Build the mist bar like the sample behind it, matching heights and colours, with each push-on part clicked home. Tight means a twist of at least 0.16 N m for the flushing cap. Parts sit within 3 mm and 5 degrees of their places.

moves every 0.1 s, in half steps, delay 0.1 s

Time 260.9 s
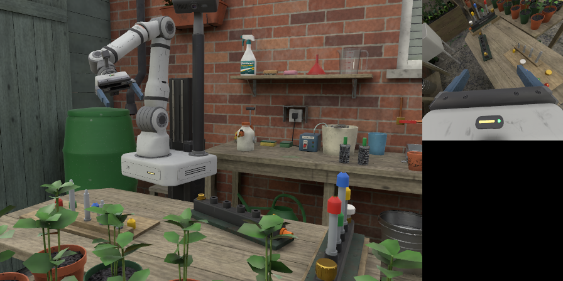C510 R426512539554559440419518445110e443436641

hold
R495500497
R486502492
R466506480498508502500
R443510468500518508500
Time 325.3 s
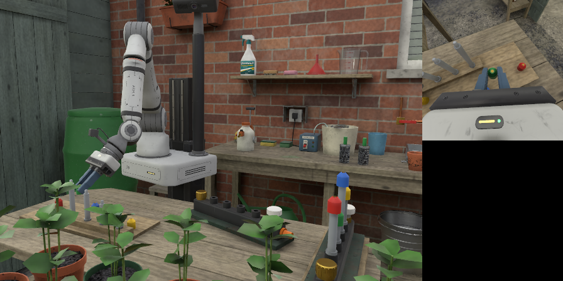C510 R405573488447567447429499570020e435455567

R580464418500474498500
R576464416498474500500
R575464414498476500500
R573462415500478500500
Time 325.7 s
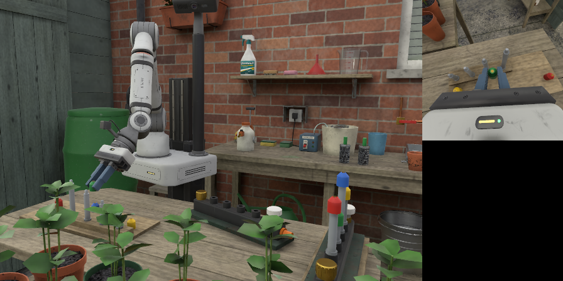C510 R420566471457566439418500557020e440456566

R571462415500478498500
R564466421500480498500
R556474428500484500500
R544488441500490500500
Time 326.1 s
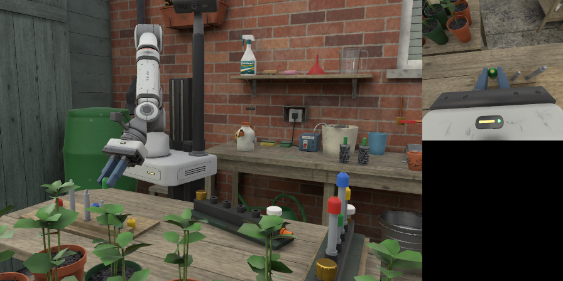C510 R433559455466567434411500546020e443459563

R535506457498494500500
R518524476
R506536491
R502534498
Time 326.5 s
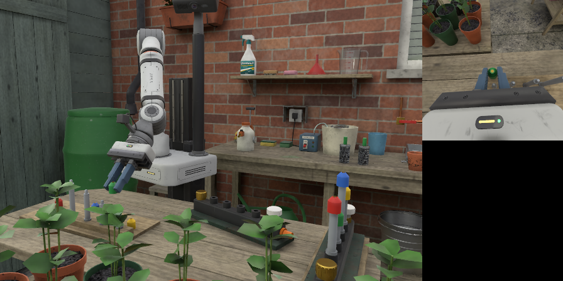C510 R438563449468566433410500543020e446464558

R500526500
hold
R498506502
R500502500
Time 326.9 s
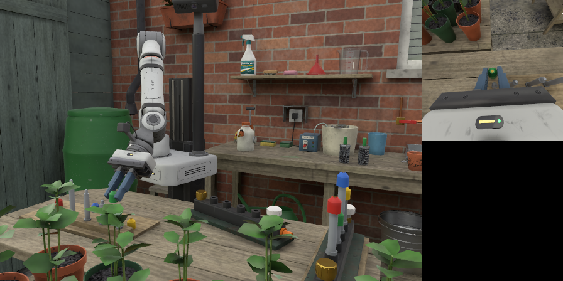C510 R438567449468566432410500543020e446465556

hold
hold
hold
R504510511502500500500
R508520521
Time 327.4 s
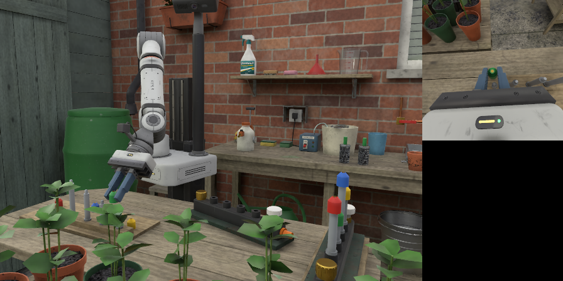C510 R438567450468567433410500543020e446465556

R510526522
R507524515
R503524507
R500522502
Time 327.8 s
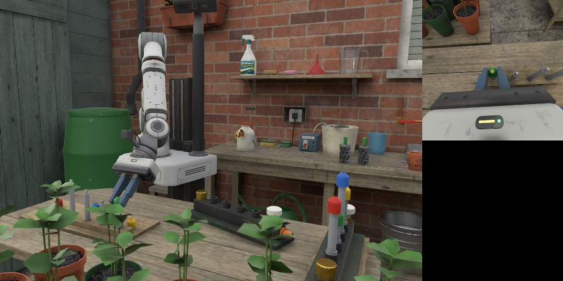C510 R440573453468567433410500543020e447466555

R500520500502500500500
R498520500
R498524500502500500500
R498532500504500499500
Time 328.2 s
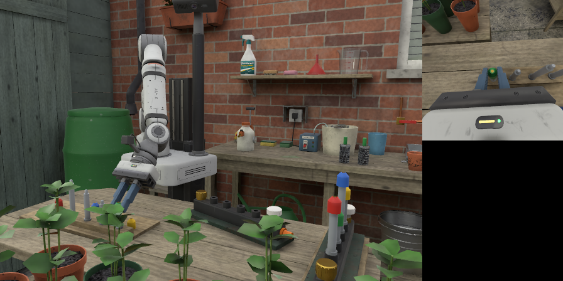C510 R440576453468567433410500543020e447468554

R500540500506500497500
R498546500507500497500
R498542500
hold
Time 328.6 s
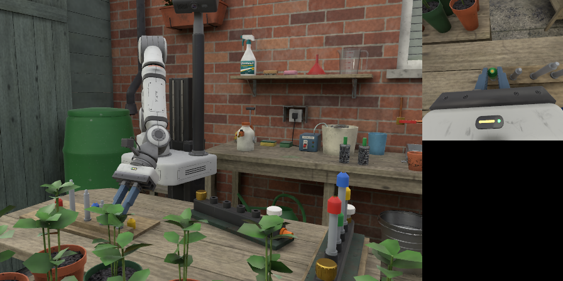C510 R440577453468567433410500543021e448470553

hold
R498528500506500499500
R498516502
R498508502504500499500
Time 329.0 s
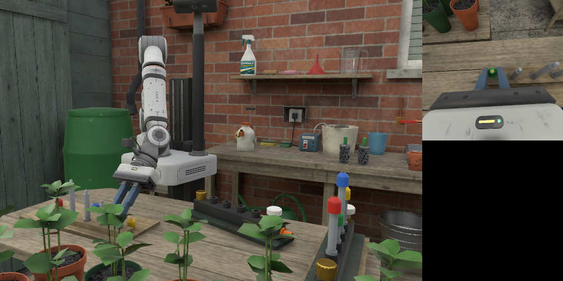C510 R440577453468567433410500543020e448469553

R498498502502500500500
R498488502500500502500
R500476500
R502456500
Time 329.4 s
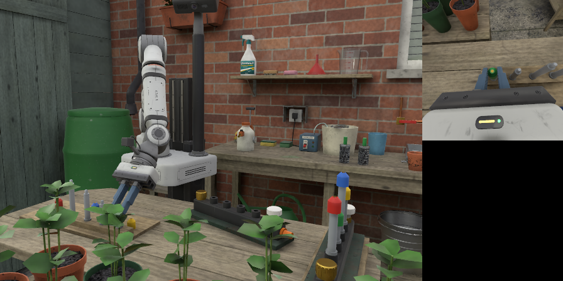C510 R440575453468567433410499543020e447468554

R509444502
R532444508500494500500
R560452515500490500500
R585460520500484500500
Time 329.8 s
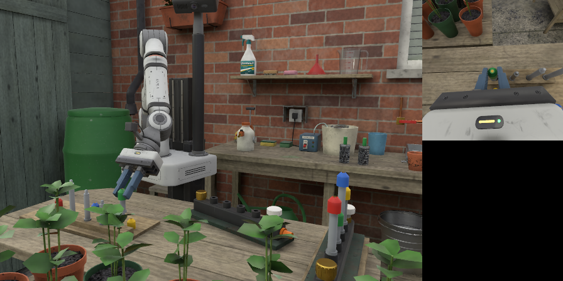C510 R446564454470567432408499540020e449462561

R603464525500482500500
R611466528500480500500
R615468529500480498500
R613470529500478498500
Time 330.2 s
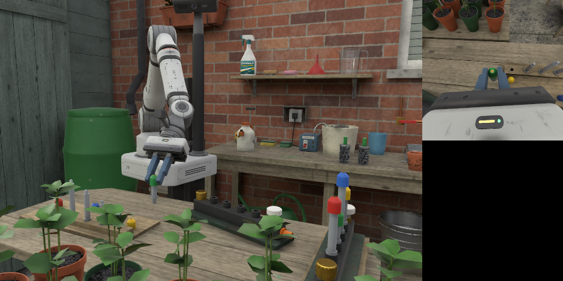C510 R468557460479567429404499528020e456457568

R613468527500478498500
R611468528502478500500
R611468528502480500500
R605470527500480500500
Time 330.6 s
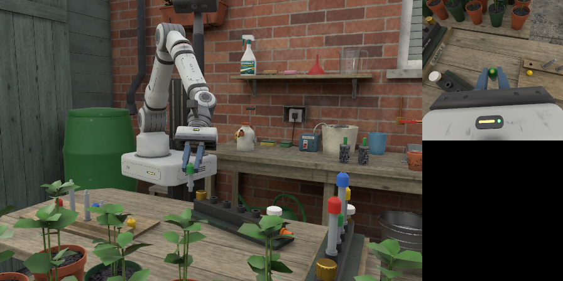C510 R490551466490567427401500513020e462455574

R596476524500482498500
R577492520500486498500
R558508515500492500500
R534526508500496500500
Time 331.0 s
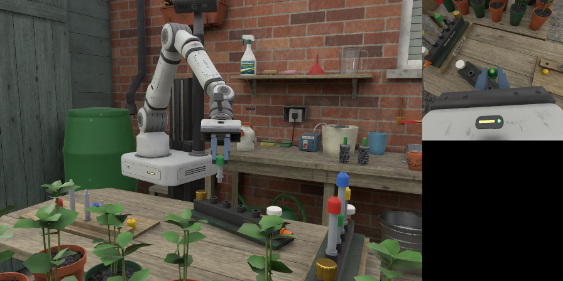C510 R507549470497567426400500503020e467455577

R515538503
R502536502
R500528502500498500500
R500514500
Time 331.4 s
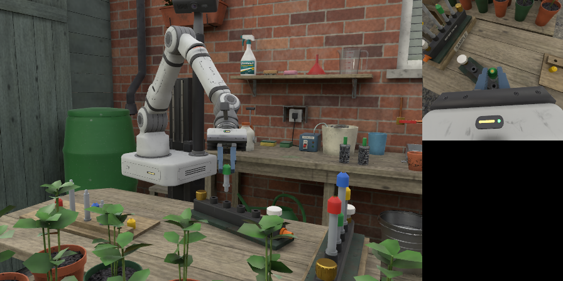C510 R509555471498567426400500503020e470458574

hold
hold
hold
R500506512498500498500
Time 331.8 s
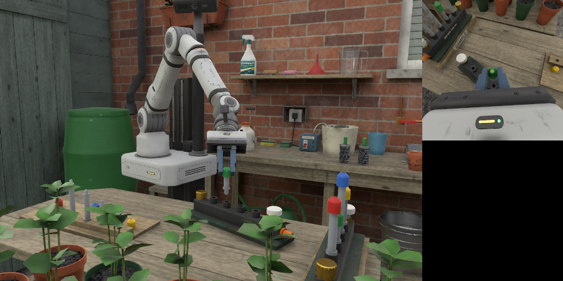C510 R509556471499567426400500502020e470458574

R503514524497500496500
R503518524
R501518514
R499520506500502498500
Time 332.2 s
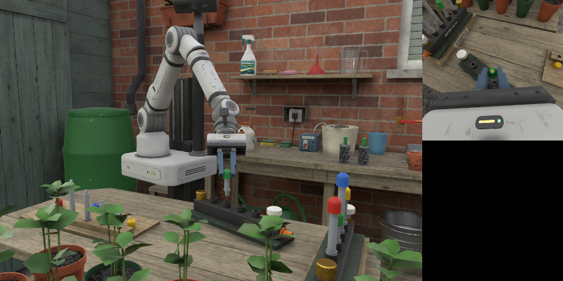C510 R509559475500566425400502502020e470458575

R500522502
R500522502
R500522500
R500526500503500504500
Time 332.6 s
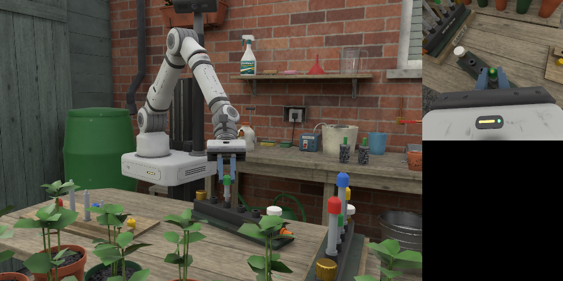C510 R509564475500566425400503503020e472460573

R500530500503500506500
R500534498505498505500
R498534500507500503500
R498538498508500500500
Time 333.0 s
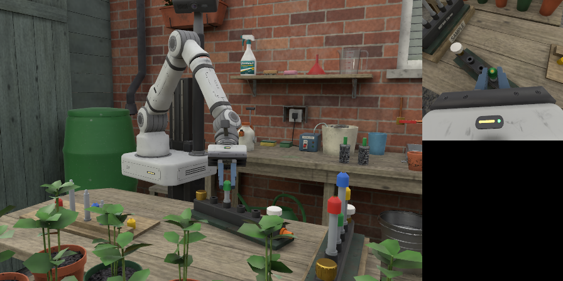C510 R510567475498567425400500503020e473462571

hold
hold
R498528500507500503500
R498516500504500501500
R498506500502500502500
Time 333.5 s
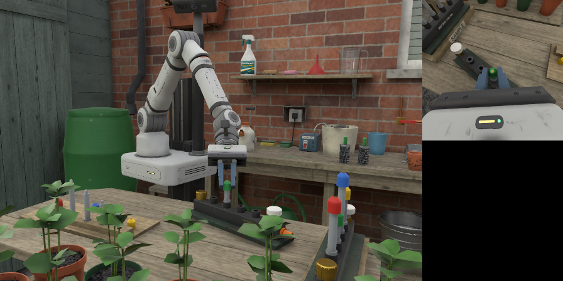C510 R510567475498566425400500503020e473462572

R498498500500500502500
R498496500
hold
hold
